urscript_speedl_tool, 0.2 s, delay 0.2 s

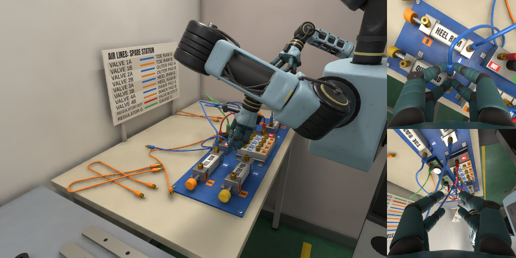R 359 206 1021, -53 76 -37, 57 0 -82, 26, tips 18 -21 131, 19 21 131, -19 21 131, -19 -21 131. L 138 381 735, -31 95 1, 2 0 100, 7, tips 18 9 129, 19 -14 131, -19 -4 131, -19 5 130. Base. Camera 495, -1 40 92, 100 2 0

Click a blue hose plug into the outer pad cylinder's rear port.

speedl(in_tool([0.002, 0.000, -0.001, 0.00, 0.00, 0.00]), a=5) # right
rq_move(195) # right
set_thumb([0.000, 0.000, 0.000]) # right
set_index([0.000, 0.000, 0.000]) # right
set_middle([0.000, 0.000, 0.000]) # right
set_ring([0.000, 0.000, 0.000]) # right
speedl(in_tool([-0.072, -0.031, -0.041, 0.51, 0.72, -0.68]), a=5) # left
rq_move(255) # left
set_thumb([0.000, 0.000, 0.000]) # left
set_index([0.000, 0.000, 0.000]) # left
set_middle([0.000, 0.000, 0.000]) # left
set_ring([0.000, 0.000, 0.000]) # left
set_base([0.000, 0.000, 0.00])
